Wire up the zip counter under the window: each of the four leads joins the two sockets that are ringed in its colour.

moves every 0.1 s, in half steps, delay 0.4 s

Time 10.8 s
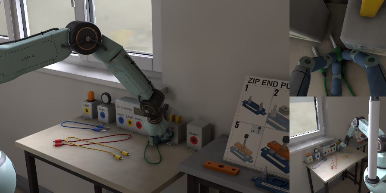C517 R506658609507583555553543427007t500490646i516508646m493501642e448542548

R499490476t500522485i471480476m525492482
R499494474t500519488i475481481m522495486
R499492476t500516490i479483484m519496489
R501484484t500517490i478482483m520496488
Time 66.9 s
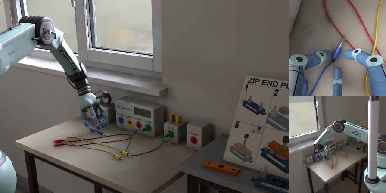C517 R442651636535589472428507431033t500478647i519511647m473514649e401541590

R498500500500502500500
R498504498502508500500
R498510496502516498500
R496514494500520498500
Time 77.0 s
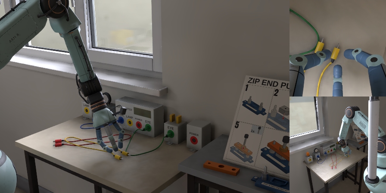C517 R465649576535589470426507434029t500478646i519511647m481511647e420515565

R502526496500498500500
R500526498
R500524500
R500522500
R500522500
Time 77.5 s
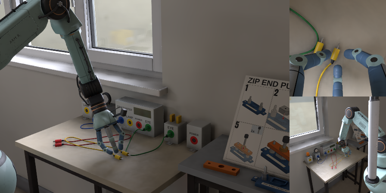C517 R465652576535589471426506433029t500478646i519511647m481511647e421517566

R502526498t500505500i495497499m499499502
R502522498i495497500m496500504
R502520496m494500505
Rt500505500i496498500m495499504
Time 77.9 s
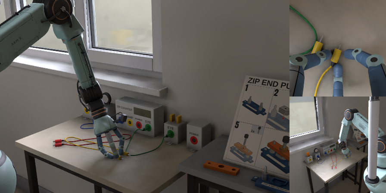C517 R465657576535589471427507432025t500478646i519511647m486510644e423521567

R500518494i495497499m495499504
Ri495497500m496499504
R500520494t500505500i495498500
Rt500501500i496498500m497498503
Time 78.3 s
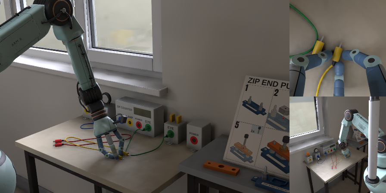C517 R465658576536589472427508432016t500480646i515508647m493508642e423522568

R498518494498500504500t500507497i491495495m501496499
Rt500520489i477486481m516487487
R500514494t500532480i466480466m527481473
R498500494t500534477i465480463m530481468
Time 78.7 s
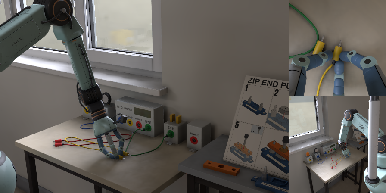C517 R465658576536589472427509432011t500481647i511506647m494507643e423522568

R496486494t500533478i467480465m529481469
R500472496i467479465
R500466498t500527483i471481472m525483476
R500480500t500523487i476484478m520485482
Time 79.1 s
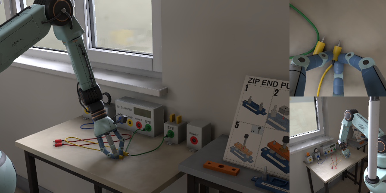C517 R466658576536589472427509432005t500482646i506504645m495504643e423522568

hold
R500500500
Rt500523487
R498498502
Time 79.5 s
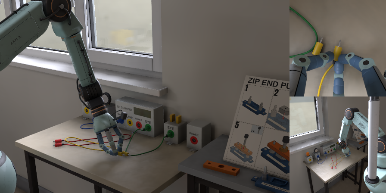C517 R465653575535589472427507432004t500484645i506505644m496505643e422518566

R491484514500492502500
R480470529500482504500
R465468550502470506500
R452474571499460510500
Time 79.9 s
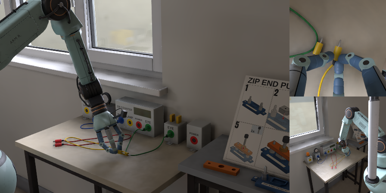C517 R465652575535589471427507432005t500484645i506505645m496505643e421517565

R441480589499452510500
R434486600499448510500t500526484i472482474m524484478
R432492602499446510500t500529482i470480470m527482474
R434496602501448510500t500532478i467479464m529480469
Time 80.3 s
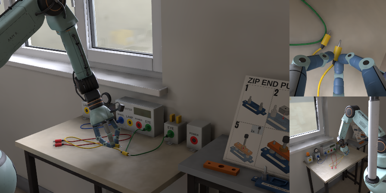C517 R461647582536590476436505423005t500484645i506505645m496505643e417513566

R436498605502448508500
R436500605502448506500t500531479i467479465
R436502607504450504500
R438504607506452504500
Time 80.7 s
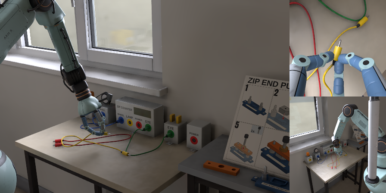C517 R447644603536593489469501405004t500484645i506505645m496505643e407510571

R440506605506454502500
R440508607506454500500
R444510611506454500500
R450512609508456498500
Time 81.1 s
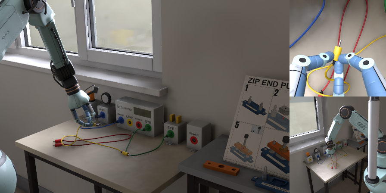C517 R432644626534594504507501400004t500484645i506506644m496505643e398513577

R460514600508460496500
R471516586508468496500
R488516567508478496500
R501514546506488498500
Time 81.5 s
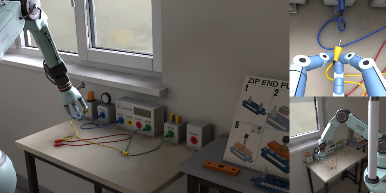C517 R419645650530594518541505409004t500484645i506506644m496505643e392520584

R505508522
Rt500527483i471481472m525483476
R502500500502500500500t500522487i476484478m520485482
hold
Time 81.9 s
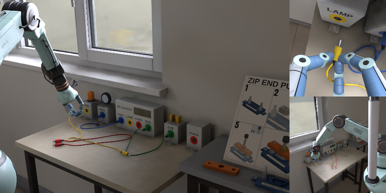C517 R412648669527592530562507422004t500484645i506506644m496505643e388529589

hold
R503502510t500523487
R509502521
R511500521
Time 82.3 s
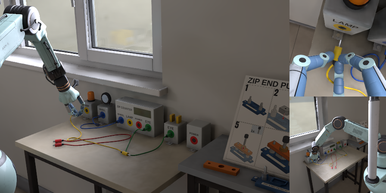C517 R412649672526591532563509423004t500484645i506506645m496505643e389531590

R511500517502502500500
R511500513
R511500513
R508500508
